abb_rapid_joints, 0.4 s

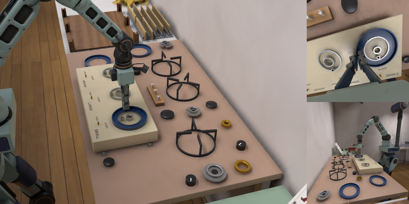R joints -14 38 -1 103 1 39 12, 514 114 85, 0 0 -100, 1 -100 0, 3. Torso joints 398. Base. Camera 296 -1071 966, 22 78 -59, 96 -27 0
MoveAbsJ [-14.1,38.1,-0.9,102.8,0.7,39.1,12.1], vmax, fine, tool0;
g_MoveTo 3.1;
Set_torso [397.9];
Set_base [0.0,0.0,0.0];

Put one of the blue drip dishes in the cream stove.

g_MoveTo 16.0;
